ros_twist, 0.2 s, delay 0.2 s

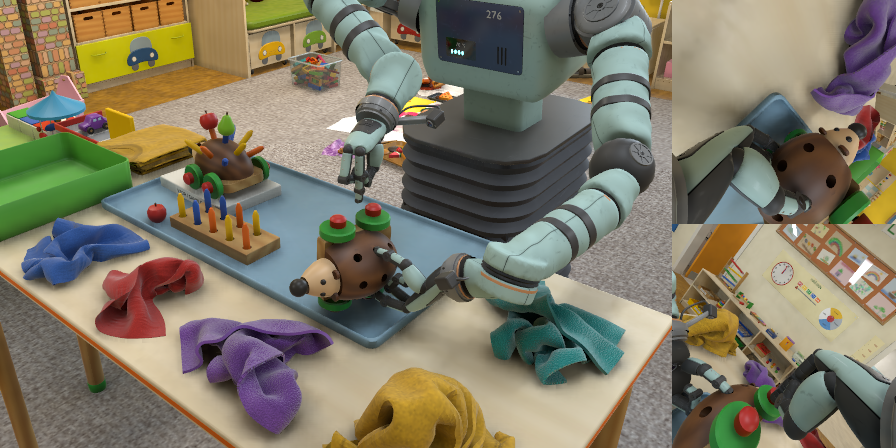R 611 107 187, 34 12 -93, 92 14 36, 0, tips 18 36 68, 15 37 103, 5 36 63. L 626 156 88, 10 -97 20, -2 20 98, 34, tips 11 -7 104, 13 -70 105, 6 -38 53. Base. Camera 1278 658 609, -66 -58 -47, -66 75 -1

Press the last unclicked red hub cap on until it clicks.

right_twist: {linear: {x: -0.040, y: 0.007, z: -0.005}, angular: {x: 0.00, y: 0.01, z: -0.17}}
right_gripper: {position: 0.000}
right_thumb: {thumb_x: 0.000, thumb_y: 0.000, thumb_z: 0.000}
right_index: {index_x: 0.002, index_y: 0.000, index_z: -0.005}
right_middle: {middle_x: 0.000, middle_y: 0.000, middle_z: 0.000}
left_twist: {linear: {x: 0.000, y: 0.000, z: 0.000}, angular: {x: 0.00, y: 0.00, z: 0.00}}
left_gripper: {position: 0.019}
left_thumb: {thumb_x: 0.000, thumb_y: 0.000, thumb_z: 0.000}
left_index: {index_x: 0.000, index_y: 0.000, index_z: 0.000}
left_middle: {middle_x: 0.000, middle_y: 0.000, middle_z: 0.000}
cmd_vel: {linear: {x: 0.000, y: 0.000}, angular: {z: 0.00}}
